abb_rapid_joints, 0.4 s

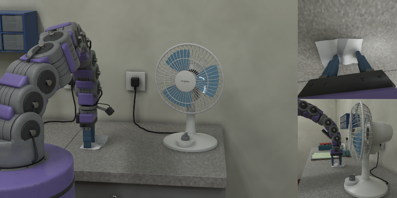R joints 12 22 -20 13 18 19 -93, 632 143 13, 0 0 -100, -95 -33 0, 54. Torso joints 144. Base. Camera -923 -821 638, 88 40 -24, 42 -91 0
MoveAbsJ [12.3,22.3,-20.2,13.1,17.8,18.8,-93.2], vmax, fine, tool0;
g_MoveTo 54.1;
Set_torso [144.5];
Set_base [0.0,0.0,0.0];

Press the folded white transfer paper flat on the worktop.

MoveAbsJ [12.3,22.7,-20.3,12.9,17.0,18.8,-92.6], vmax, fine, tool0;
g_MoveTo 54.0;
Set_base [0.1,0.0,0.0];
